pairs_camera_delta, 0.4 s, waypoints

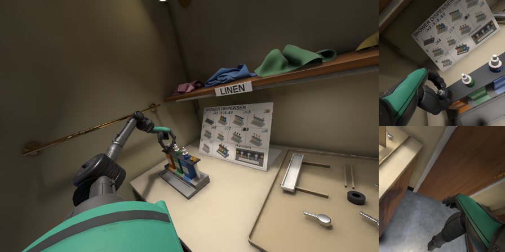R 451 269 -94, 27 92 27, 88 -35 33, 96, tips 15 -12 123, 21 106 124, 4 106 125, -13 107 122, -28 104 102. L -106 107 767, 29 92 26, -74 39 -55, 30, tips 16 -23 124, 24 -67 125, 7 -68 125, -10 -42 56, -22 -42 51. Base. Head 67 9. Camera 439, -27 -92 -27

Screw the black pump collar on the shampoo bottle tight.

R: position x=+0 y=+0 z=-1 | L: position x=+0 y=+1 z=-1 rotation rx=-12.9 ry=-40.3 rz=-11.2 grip=+8 thumb thumb_x=-1 thumb_y=+3 thumb_z=+0 index index_x=+0 index_y=-6 index_z=+0 middle middle_x=+0 middle_y=-5 middle_z=+0 ring ring_x=+0 ring_y=+0 ring_z=+0 little little_x=+0 little_y=+0 little_z=+0 | base forward=+0 left=+0 turn_left=+0.0 | head pan=-0.1 tilt=+0.0
